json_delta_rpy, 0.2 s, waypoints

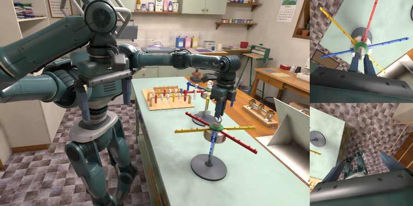R 331 -344 1291, -1 0 -100, -35 -94 0, 110. L 589 48 1137, 0 -1 -100, 44 90 -1, 16. Base. Camera 602 -693 1511, -34 83 -44, 92 39 3

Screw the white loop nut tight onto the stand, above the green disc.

{"right": {"position": {"x": 0.0, "y": 0.1, "z": -0.2}}, "left": {"position": {"x": -0.9, "y": -0.7, "z": 0.3}, "rotation": {"roll": -0.1, "pitch": 0.1, "yaw": -0.5}, "grip": 0.47}}
